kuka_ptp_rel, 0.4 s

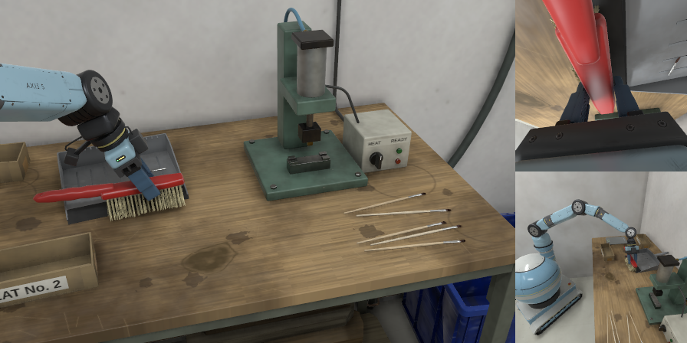R joints 59 63 -20 55 -6 53 68, 434 -875 830, -28 -31 -91, 75 -66 -1, 40. Camera -240 -218 1424, 46 -72 -53, -85 -53 -2

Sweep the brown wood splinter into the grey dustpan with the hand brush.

PTP_REL {A1 0.67, A2 3.59, A3 0.74, A4 -8.69, A5 0.59, A6 4.72, A7 -0.80}
GRIP(30.4)
